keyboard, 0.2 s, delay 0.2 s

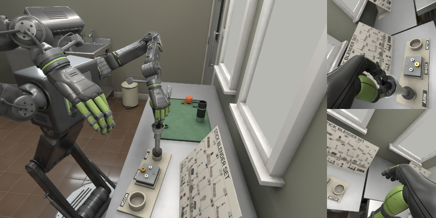R -174 277 407, 0 100 0, 92 0 -39, 96, tips 15 -12 123, 21 106 124, 4 106 125, -13 107 122, -28 104 102. L -12 480 712, 3 100 -1, -41 2 91, 12, tips 11 -30 126, 24 -58 126, 6 -56 124, -10 -40 66, -21 -39 59. Base. Camera 721, 2 51 86, 100 -3 0

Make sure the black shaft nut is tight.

L> r2 z5
